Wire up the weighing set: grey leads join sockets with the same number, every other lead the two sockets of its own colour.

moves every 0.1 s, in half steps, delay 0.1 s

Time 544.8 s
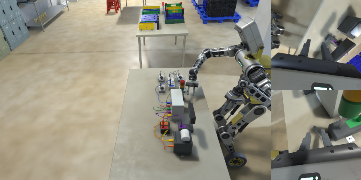C537 R603790599477559423404500528034e659741697 L640747504469595497409469473034e710728471

R492530460500506500500
R492532461500506500500
R494534468500506500500
R494534475
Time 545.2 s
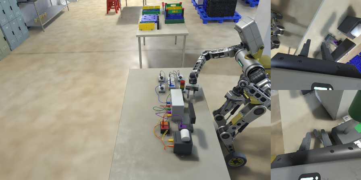C537 R602795591474559423405500532034e655744691 L640747504469595497409469473034e710728471

R496528486
R497520495
hold
R500502500
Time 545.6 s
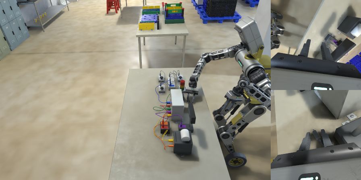C537 R601801587473559424406500533034e654748686 L640747504469595497409469473034e710728471

hold
R500502500500500500467
hold
hold
hold
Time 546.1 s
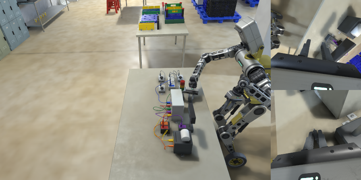C537 R601801587473559424406500533016e655748686 L640747504469595497409469473034e710728471

hold
hold
hold
R507484504e498482512
R515462513e499468527
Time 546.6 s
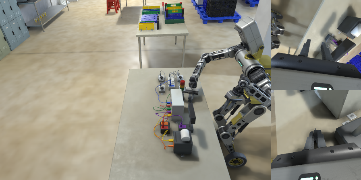C537 R601801587473559424406500533013e655748686 L640747504469595497409469473034e710728471

R521434526503498505500e503452543
R522418537507496511500e508444551
R508414547516490520500e508434547
R490420556524484529500
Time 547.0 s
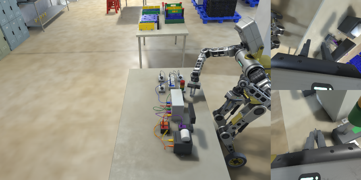C537 R604789593471559425406495532013e655738695 L640747504469595497409469473034e710728471

R478428560531482533500
R472434560533480534500
R470438558535478535500
R471442556537476535500
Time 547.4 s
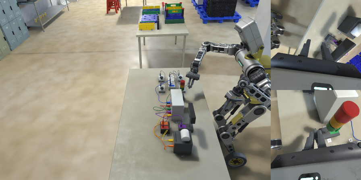C537 R600771607465568436408464513013e657725702 L640747504469595497409469473034e710728471

R473444556539476534500
R473448556540474532500
R467462563541474530500e508456507
R463478568543474529500
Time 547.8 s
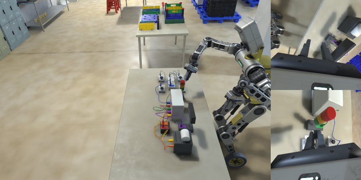C537 R594760619457575449420443483012e659715705 L640747504469595497409469473034e710728471

R461488571544472527500
R461490571545470523500
R461492573546470521500
R461492573546470521500
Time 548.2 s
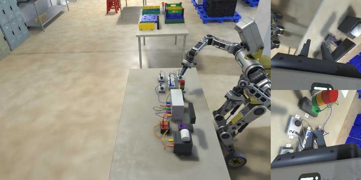C537 R586757634452580465439440448012e661709707 L640746504469595497409469473034e710728471

R461490573546470520500
R460490575547470516500e503480499
R458496575548470514500e499480496
R455506573547470511500
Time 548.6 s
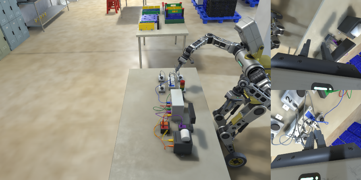C537 R577755651447583482461457419012e662706707 L640746504469595497409469473034e710728471

R450526568546472509500
R449544563544472508500
R455556554540474507500
R464564545535478503500
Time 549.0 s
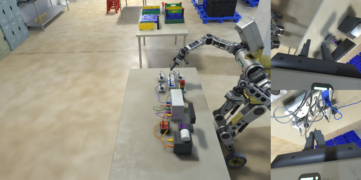C537 R568760663444583496480481404012e659707704 L640747504469595497409469473034e710728471

R479570527525486502500
R492572510515492501500e489524488
R500568500e492524491
R503558499e496522494
